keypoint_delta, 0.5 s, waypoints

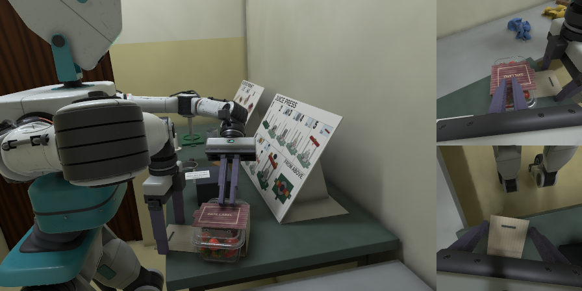R -139 412 571, 0 100 0, 19 0 98, 108. L 0 335 577, -14 64 -76, -98 0 18, 14. Base. Camera 424, -2 32 95, 100 6 0

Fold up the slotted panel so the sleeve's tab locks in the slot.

R500500500503500514497500486 L500503499498501502498502502 B499500500
